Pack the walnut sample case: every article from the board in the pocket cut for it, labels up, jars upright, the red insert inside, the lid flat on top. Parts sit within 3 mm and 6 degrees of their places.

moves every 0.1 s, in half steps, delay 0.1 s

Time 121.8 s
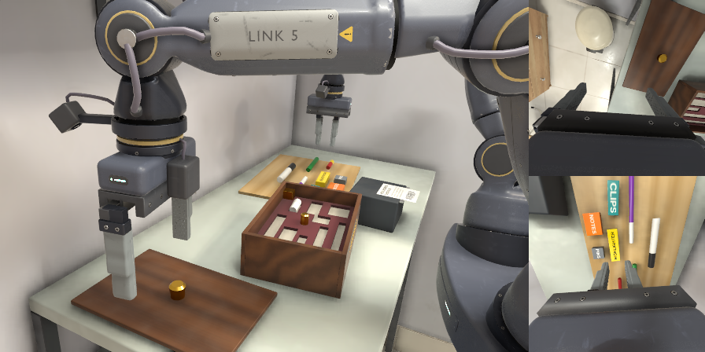C521 R550576525500600500406500533028e621495503 L475564347500600500527500596110e553499343

R537522602
R536528596
R530542583500502500500
R523552561
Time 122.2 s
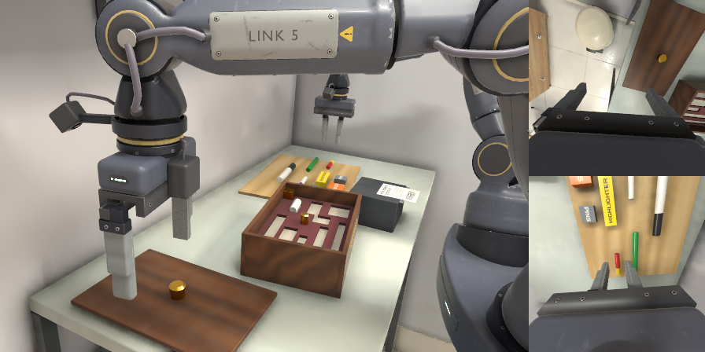C521 R557583546500600499406500534028e622500509 L475563347500600500527500596110e553499343

R515548535
R507534515
R501516502
hold
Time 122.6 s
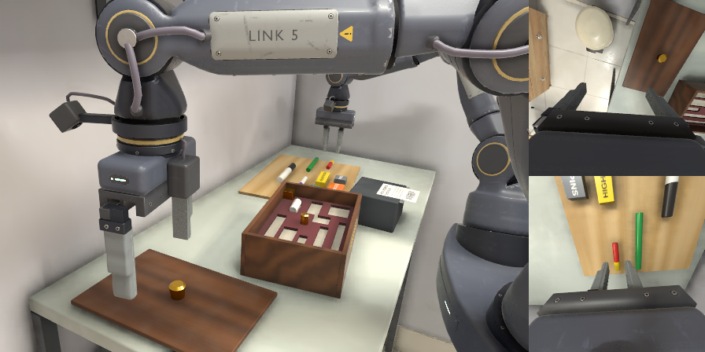C521 R559591551500600499406500535028e621504513 L475564347500600500527500596110e553499343

R502498499
hold
R502498499
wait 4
R501498497
hold
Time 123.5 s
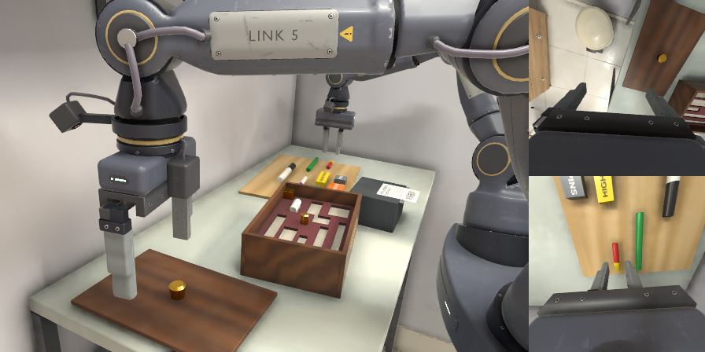C521 R558591551500600500406500535028e621504512 L475564347500600500527500596110e553499343

R501498497
hold
hold
R503522498502502499500
R503544498
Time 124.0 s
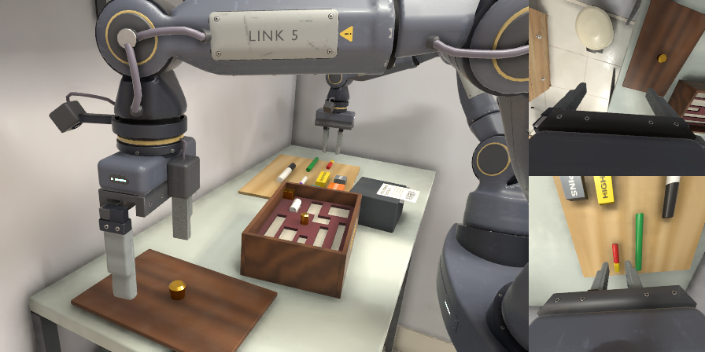C521 R559593551500600500406500535028e620504513 L475563347500600500527500596110e553499343

R502546499
R503534501500500500482e498518515
R503520498
R502508499
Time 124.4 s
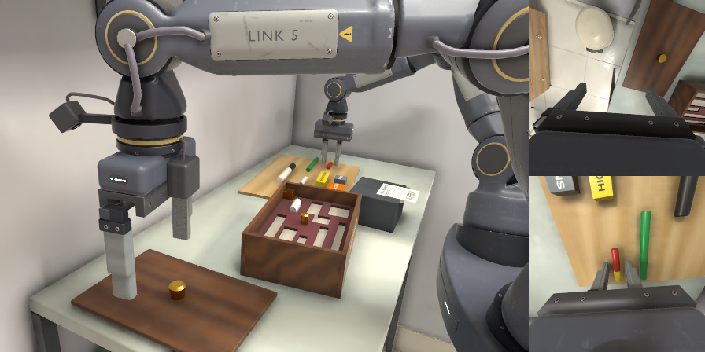C521 R559601551501600500406500535028e620507515 L475564347500600500527500596110e553499343

hold
hold
hold
hold
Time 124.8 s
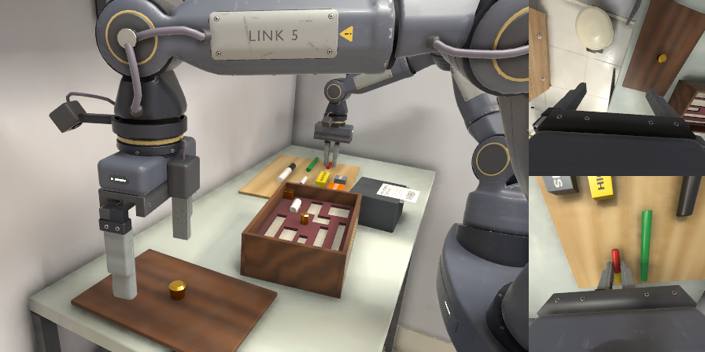C521 R559602551500600500406500535013e619508516 L475564347500600500527500596110e553499343

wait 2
R502474499
R501446497
R500422488
R495410477
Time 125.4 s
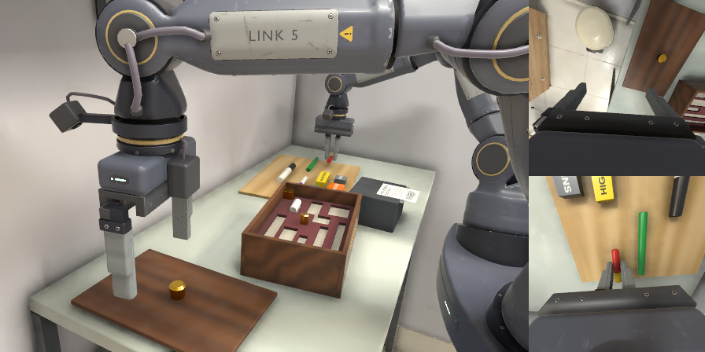C521 R559592550500600500406500535013e621504512 L475563347500600500527500596110e553499343

R487418449498498501500
R481436420
R478454403
R475470398
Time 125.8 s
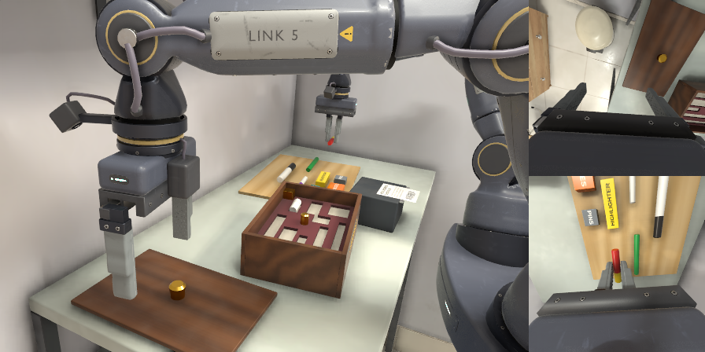C521 R555577535500600500406500534013e623496504 L475564347500600500527500596110e553499343

R474480394498500501500
R474488394
R474494394497500499500
R473496392497498499500
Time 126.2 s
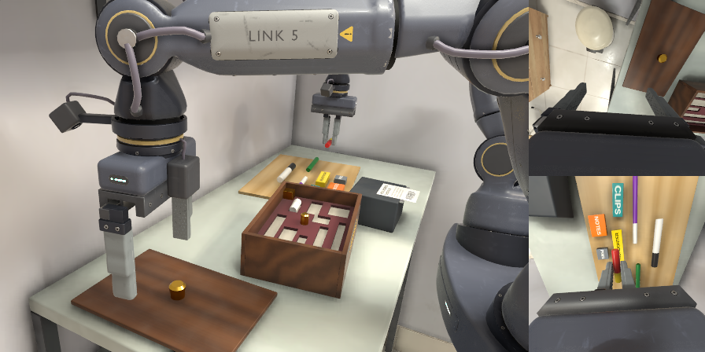C521 R549575512500600499406500535013e622492499 L475564347500600500527500596110e553499343

R473498392
R474500394497500502500
R474500394e470504497
R473498392e463508497
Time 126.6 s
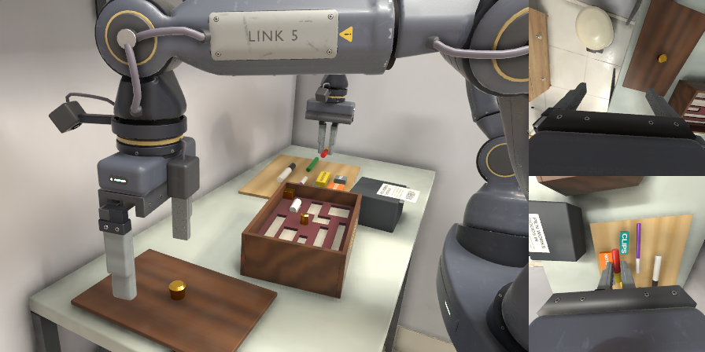C521 R542574488499600498406500534013e617492497 L475564347500600500527500596110e553499343

R473498392498498501500
R474498394
R473498392
R473500392497500499500
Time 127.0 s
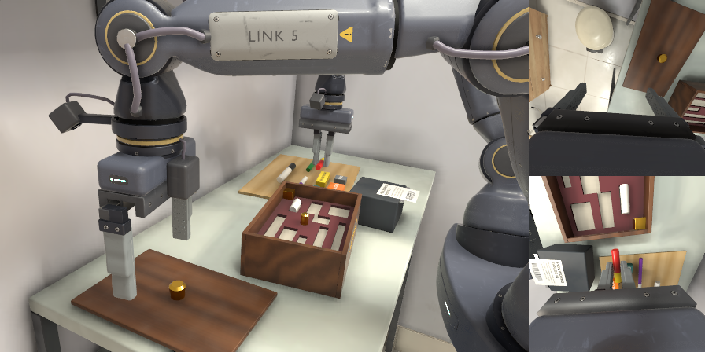C521 R536574464499600497406500533013e607493493 L475564347500600500527500596110e553499343

R475500395
R474498394497498502500
R473498392
R474500394
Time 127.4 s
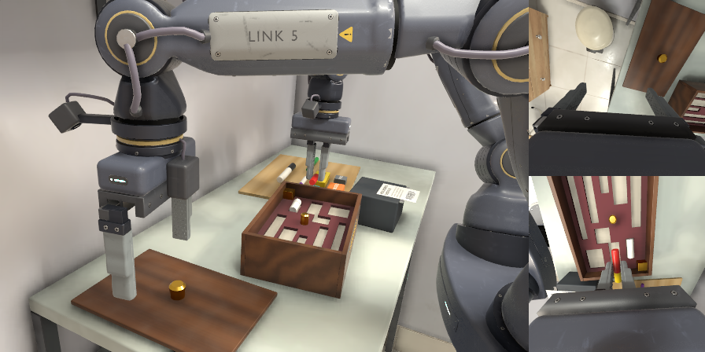C521 R530574441499600495405500533013e594496486 L474564347500600500527500596110e553499343

R474500394498500501500
R474500394
R476510397e439528444
R476522404497498502500
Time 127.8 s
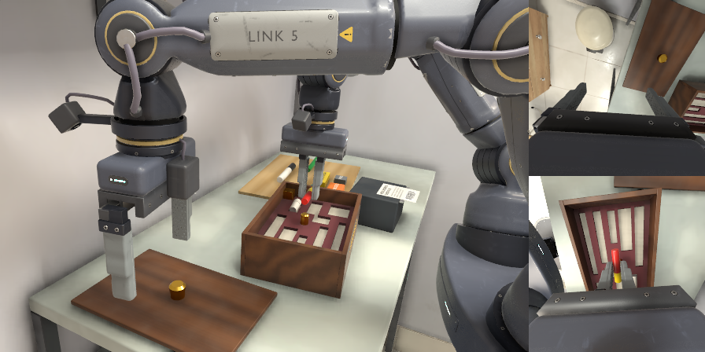C521 R524576418498600495405500533013e580500473 L474564347500600500527500596110e553499343

R484542432
R492554465
R498552485
R500536496
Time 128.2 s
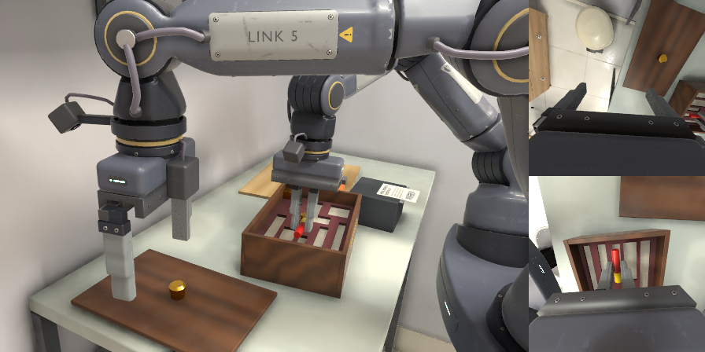C521 R521586407498600494405500532013e573506467 L474564347500600500527500596110e553499343

R502518499
hold
hold
hold
hold
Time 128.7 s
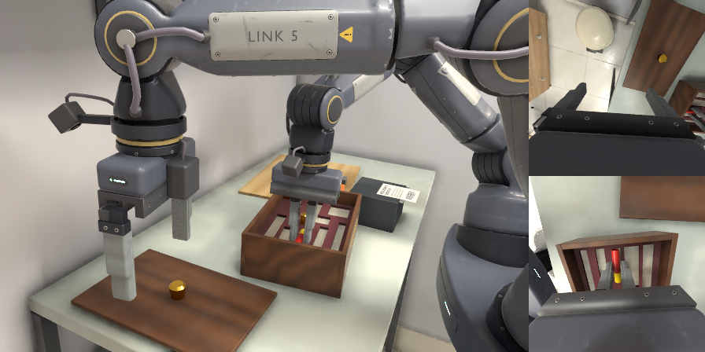C521 R521588407498600494405500532013e572506467 L474564347500600500527500596110e553499343

R502498503
R503498505
hold
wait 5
R501504502
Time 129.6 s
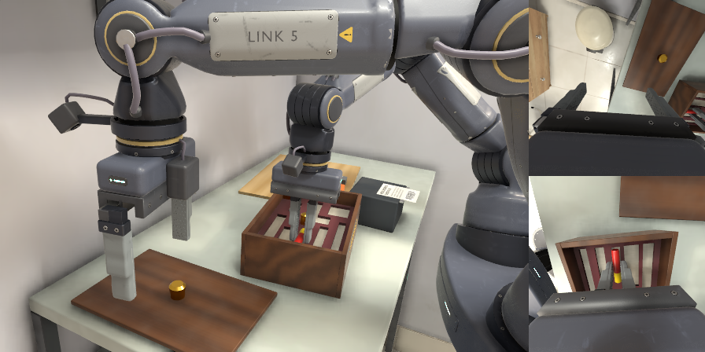C521 R521588408498600494405500532013e573506467 L474564347500600500527500596110e553499343

R500508500
R501506502
R503502505
R503502505503500498500
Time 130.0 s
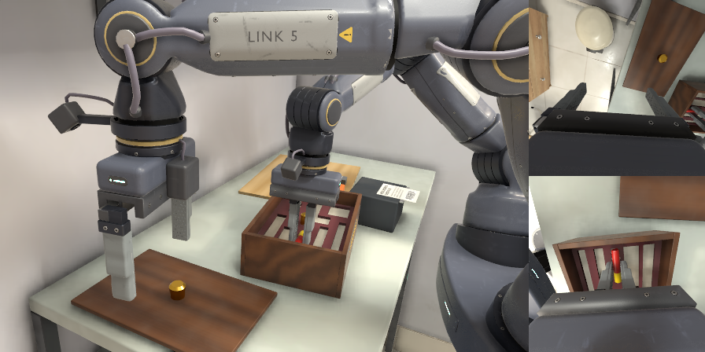C521 R521590408498600494405500532013e572507467 L474564347500600500527500596110e553499343

R504502502508500497500
R503502501510500496500
R503502501508500497500
R500500500504500500500
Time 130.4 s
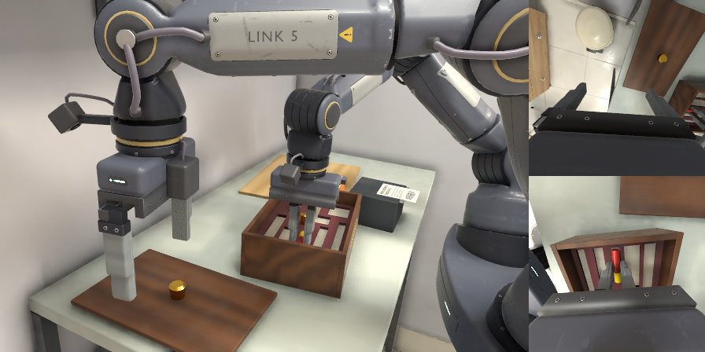C521 R521591408500600500405500532013e571508464 L474564347500600500527500596110e553499343

R503498501
hold
hold
R503498501500500500503
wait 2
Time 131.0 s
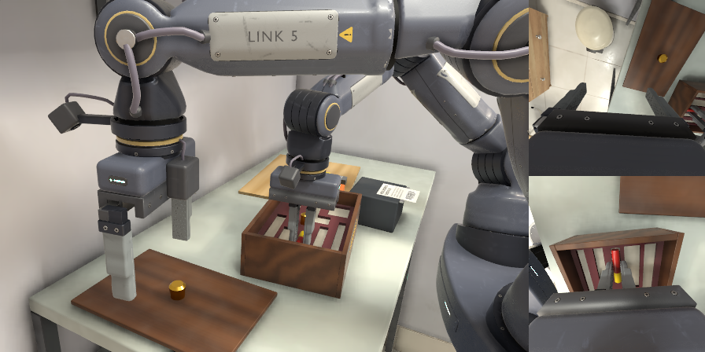C521 R521590408500600501405500532013e571507463 L474564347500600500527500596110e553499343

hold
hold
hold
hold
R501474502
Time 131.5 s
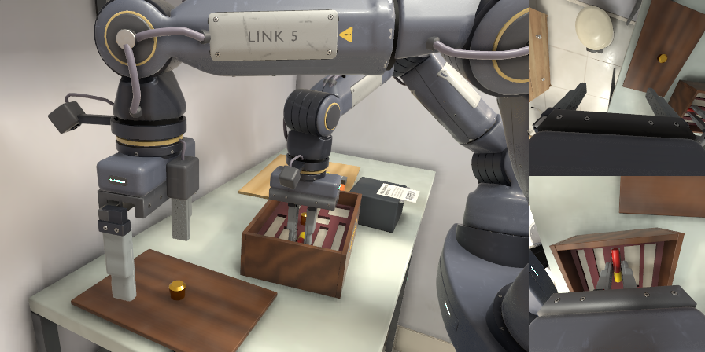C521 R521590408500600501405500532016e571507463 L474564347500600500527500596110e553499343

R502448503
R506436522
R510438546500502500522
R515456578500504500500
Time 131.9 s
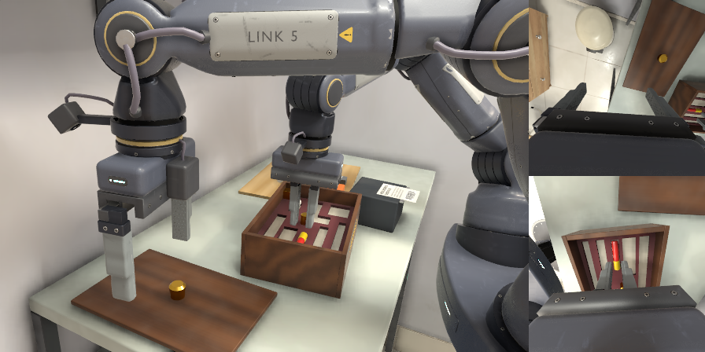C521 R522578413500600501405500532016e576503467 L474564347500600500527500596110e553499343

R522478600500504500500
R523492610500504500500e549482571
R523498610500504500500
R523500610500504500500
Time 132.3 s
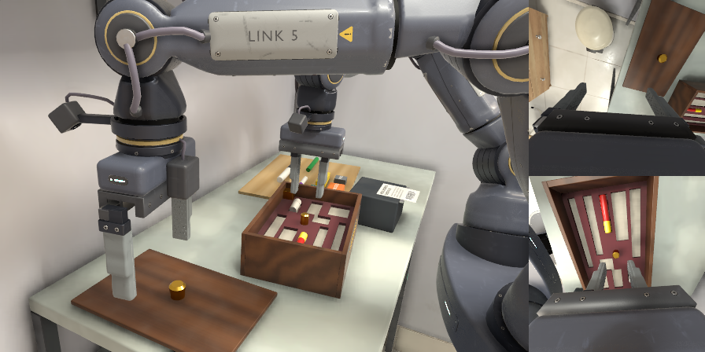C521 R526576436500600500406500535038e587498481 L474564347500600500527500596110e553499343

R522498608500504500500
R522498608500504500500
R522500608500506500500
R523502610
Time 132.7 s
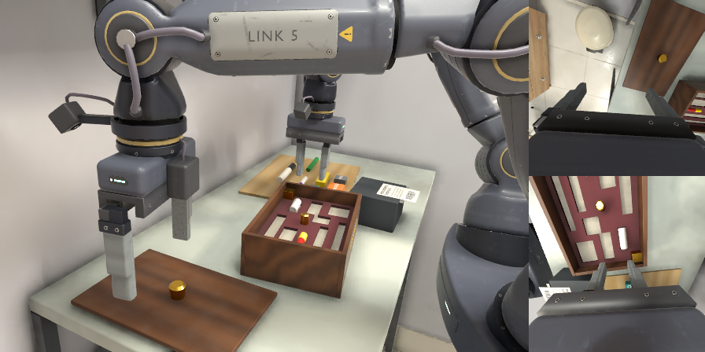C521 R531576459500600500408500539038e600495491 L475564347500600500527500596110e553499343

R523508610502504499500
R522518608500504500500
R522530600500504500500
R518546583500504500500
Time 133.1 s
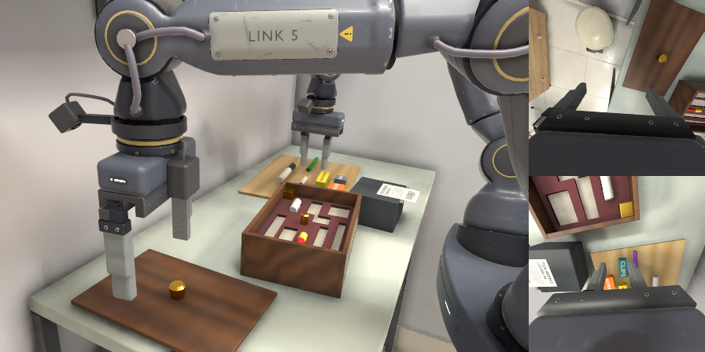C521 R536580483500600500409500541038e608495497 L475564347500600500527500596110e553499343

R515556562500504500500e498520527
R508550535502504499500
R504536514
R503518501
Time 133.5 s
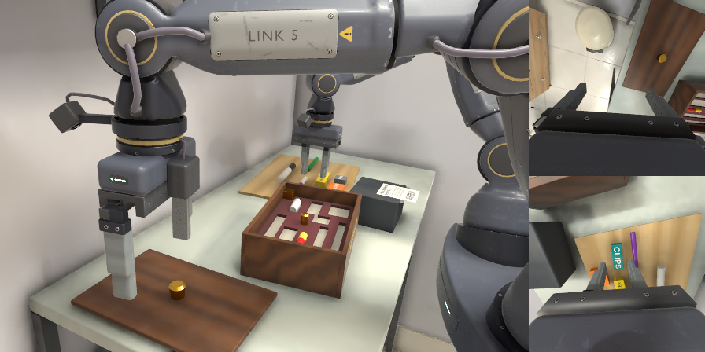C521 R537590492501600500410501543038e607498501 L474564347500600500527500596110e553499343

R502504499
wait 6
R502500499
hold
hold
R502498499
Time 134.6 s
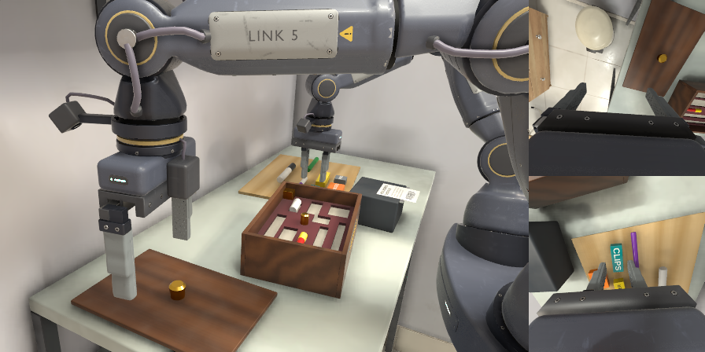C521 R537591491501600500410500543038e607498501 L474564347500600500527500596110e553499343

R502502499
R502520499498500501500
R501538502
R501540502
R500532500501500502482
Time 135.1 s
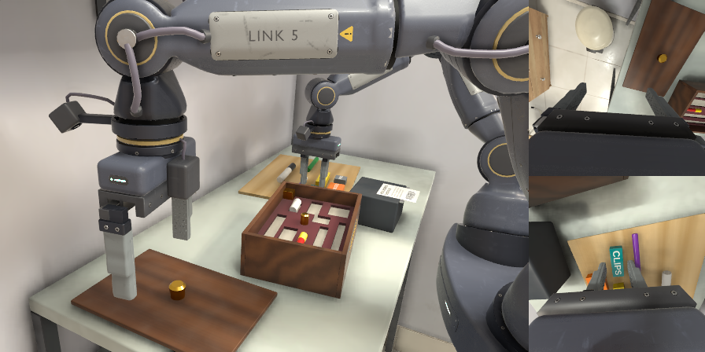C521 R537598491500600499410500544038e605500502 L474564347500600500527500596110e553499343

R502520499
R503508501
hold
hold
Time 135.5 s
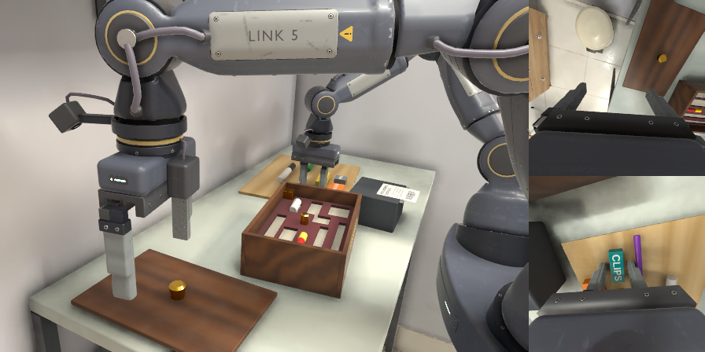C521 R537601492500600500410500544027e604501503 L475564347500600500527500596110e553499343

hold
hold
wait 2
R502474499
R502448499
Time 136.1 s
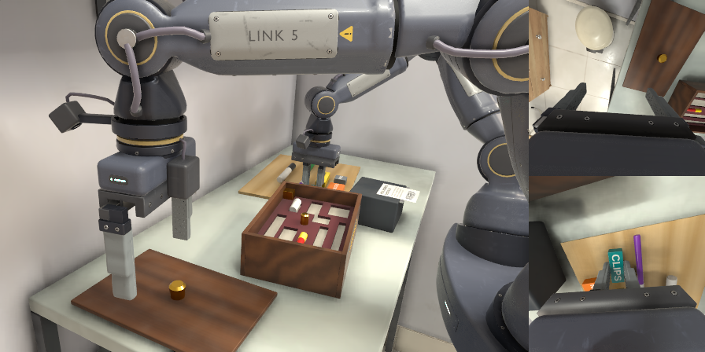C521 R537599492500600500410500544023e604500502 L474564347500600500527500596110e553499343

R501424494500498500500
R499410487500496500500
R497410462500494500500
R496424437500494500500
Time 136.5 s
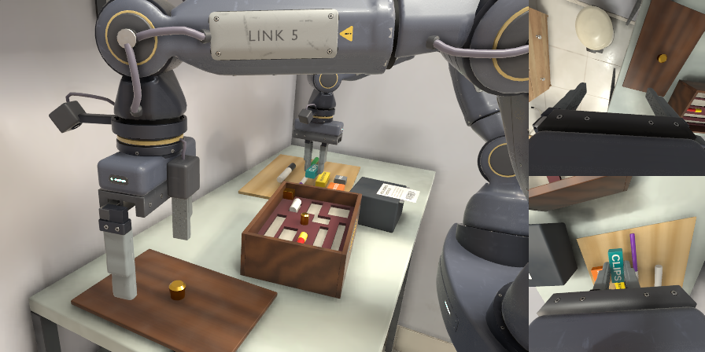C521 R537581488499600500409499541023e610495498 L475564347500600500527500596110e553499343

R492450415500494500500
R490472400500494500500
R491488395500492500500
R491500395500492500500e456508482
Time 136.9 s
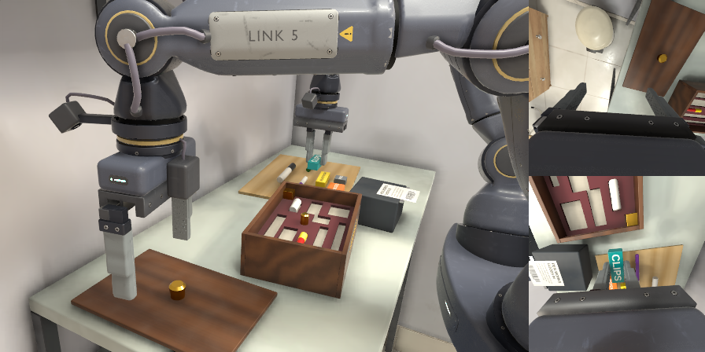C521 R535574467499600500407499536023e606493492 L474564347500600500527500596110e553499343

R491512395497494499500e449514482
R492526404497494499500e446516477
R496544437500496500500e454516483
R500558469
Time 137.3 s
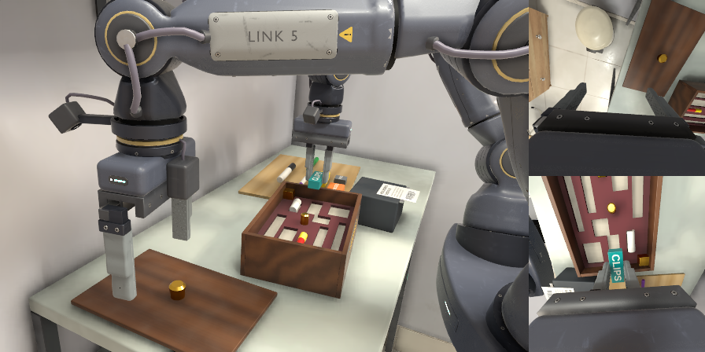C521 R533580448500600500405500532023e595496488 L474564347500600500527500596110e553499343

R501550494498498501500
R502534499
R503518501
hold
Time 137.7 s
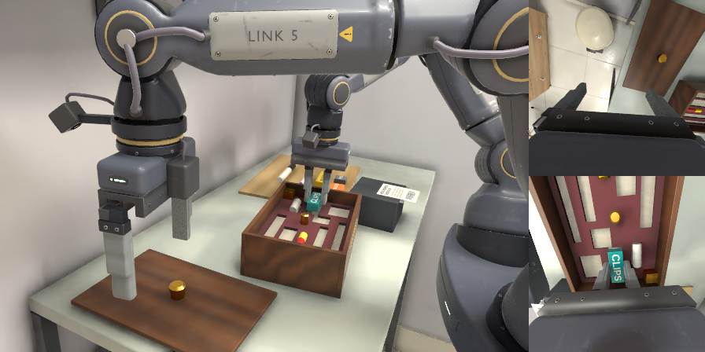C521 R533588447500600499405500532023e592498488 L474564347500600500527500596110e553499343

hold
R501498502
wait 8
R503498501502500499500
R503500501
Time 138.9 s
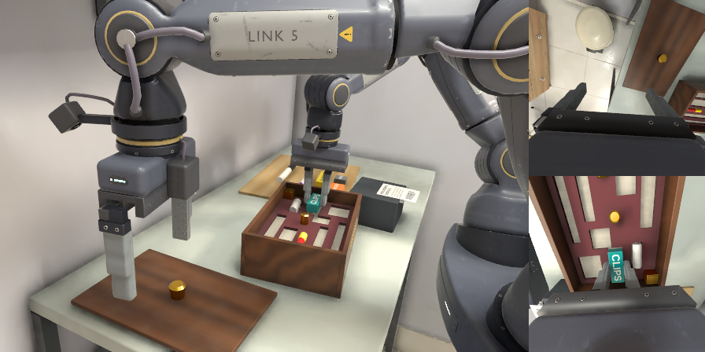C521 R533588447500600499405500532023e592498488 L474564347500600500527500596110e553499343

R503500501503500501500
R503500501
R503502501
R503506501
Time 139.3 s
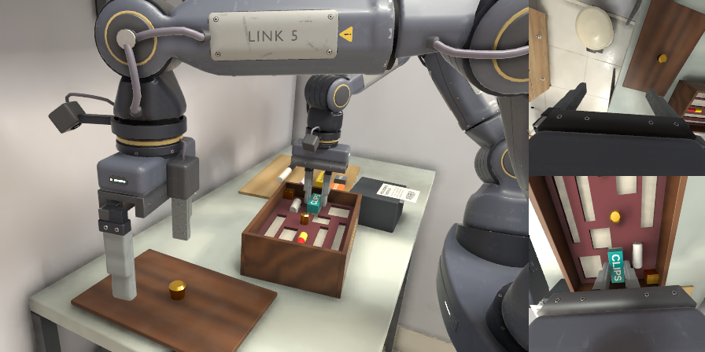C521 R533588447500600501405499532023e592498488 L474564347500600500527500596110e553499343

R501508502
R501508502
hold
hold
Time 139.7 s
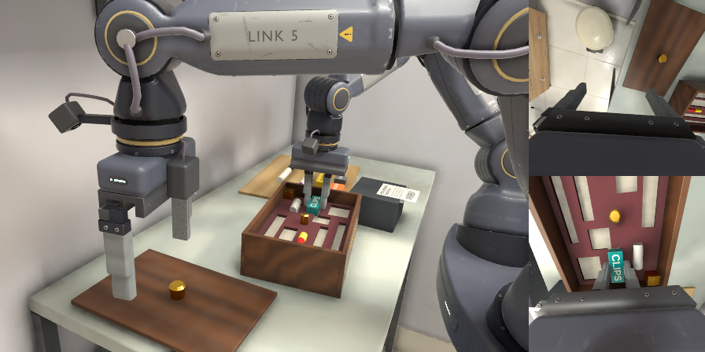C521 R533590447500600501405499532023e591499488 L474564347500600500527500596110e553499343

hold
R502498499500500500503
hold
hold
hold
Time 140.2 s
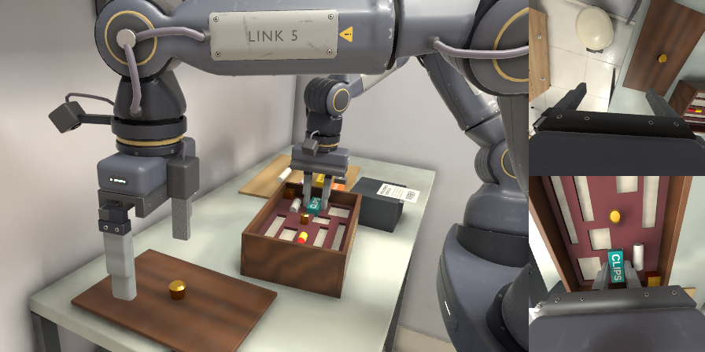C521 R533590447500600501405500532026e591499488 L474564347500600500527500596110e553499343

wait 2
R503474501
R503448505
R505436523
R507440550500502500503
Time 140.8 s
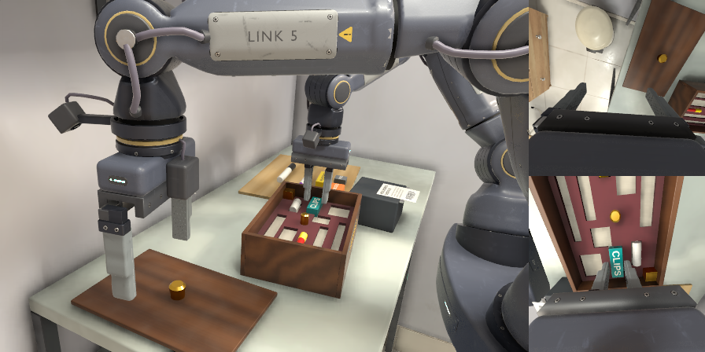C521 R533583448500600501405499532026e595496488 L474564347500600500527500596110e553499343

R510458581
R512478603
R513492612
R514498614
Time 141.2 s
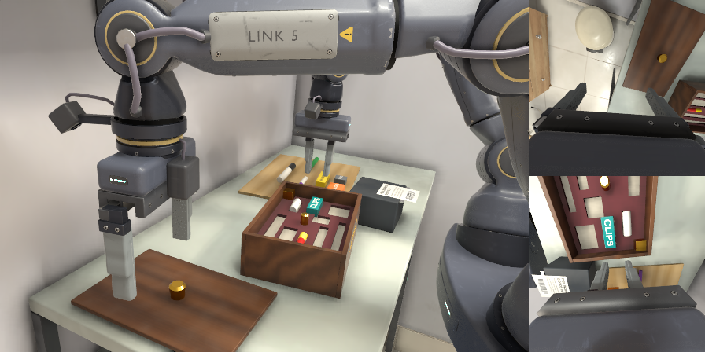C521 R535576466500600501405500532029e606494493 L474564347500600500527500596110e553499343

R515500611
R515500615
R513498612e522510529
R514498614500502500500
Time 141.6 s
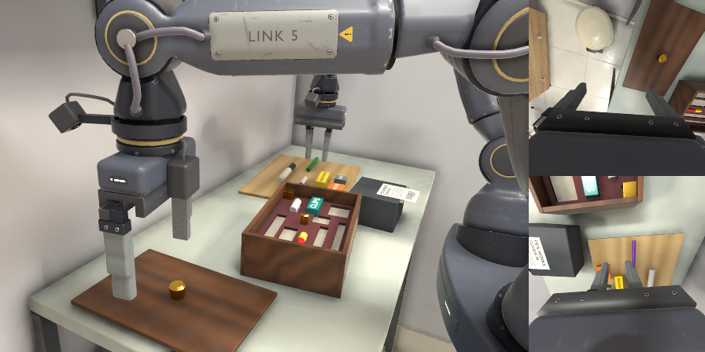C521 R538576491500600501405500532029e613494499 L475564347500600500527500596110e553499343

R515502611
R514504609
R513506612
R513510612
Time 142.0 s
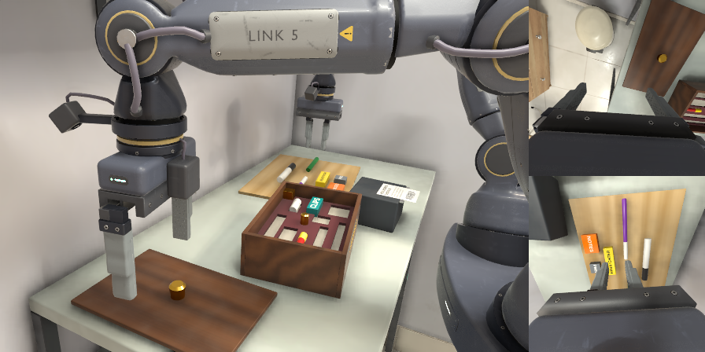C521 R540576515500600500406500533029e615498504 L475564347500600500527500596110e553499343

R514520609
R512530603
R513544589
R509554567
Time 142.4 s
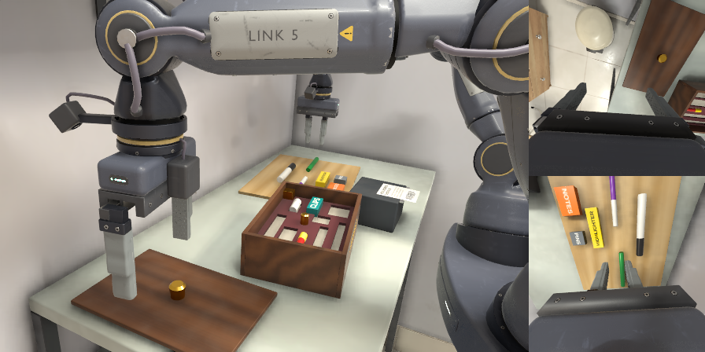C521 R543582539500600500406500533029e613505511 L475564347500600500527500596110e553499343

R507548538
R503534512
R501518502
hold
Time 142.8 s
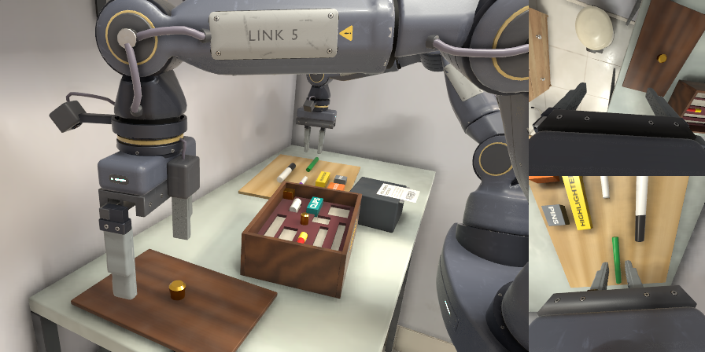C521 R544591546500600500406500533029e611509514 L475564347500600500527500596110e553499343

R502498499500502500500
hold
hold
R502520499
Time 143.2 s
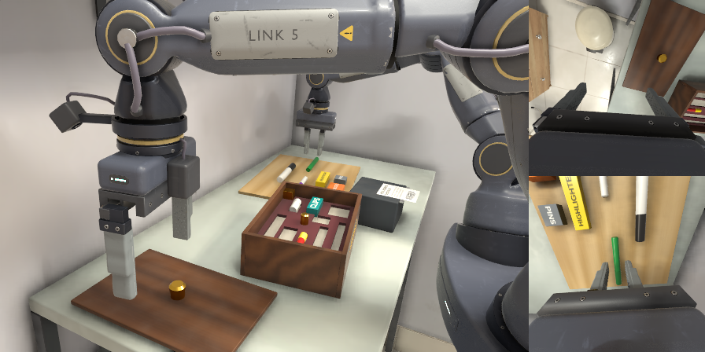C521 R544591546500600500406500534029e611509514 L475564347500600500527500596110e553499343

R503542498501502502500
R503544498500504500500
R502534499500502500482
R501520497
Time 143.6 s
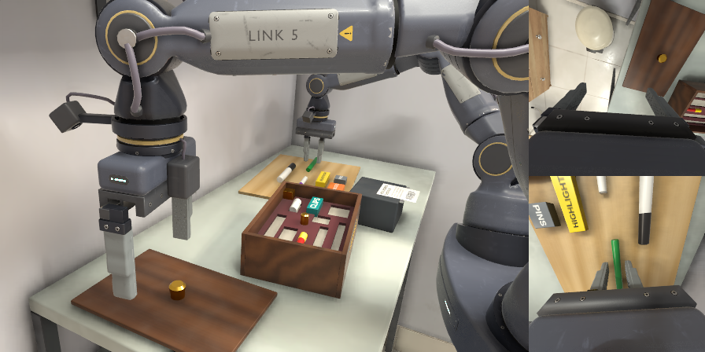C521 R544599546500600500406500535029e610512516 L475564347500600500527500596110e553499343

R502508499
hold
hold
hold
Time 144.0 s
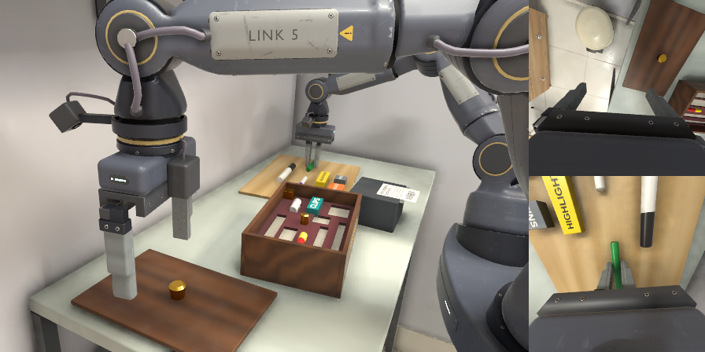C521 R544601546500600500406500535014e610512516 L475564347500600500527500596110e553499343

R502474499
R501446497
R499420487e514476484
R499408472
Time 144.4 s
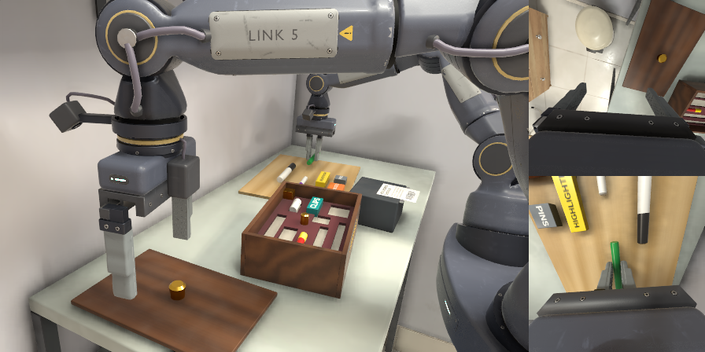C521 R543591545500600500406500535014e612508514 L475564347500600500527500596110e553499343

R497418446498500501500
R492434415
R492456399
R490472393
